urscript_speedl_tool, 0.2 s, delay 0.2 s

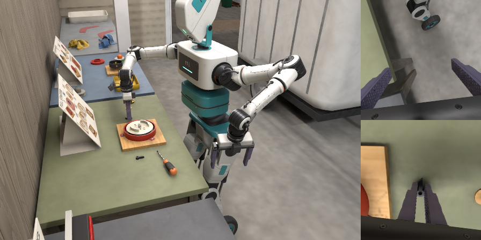R -296 869 1557, 0 100 0, -18 0 98, 15. L 202 799 1031, -3 97 25, 99 0 12, 128. Base. Camera 1745, 0 50 87, 100 0 0

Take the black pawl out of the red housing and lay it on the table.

speedl(in_tool([0.000, -0.001, 0.002, 0.00, 0.00, 0.00]), a=5) # right
rq_move(204) # right
speedl(in_tool([0.000, 0.000, 0.000, 0.00, 0.00, 0.00]), a=5) # left
rq_move(0) # left
set_base([0.000, 0.000, 0.00])
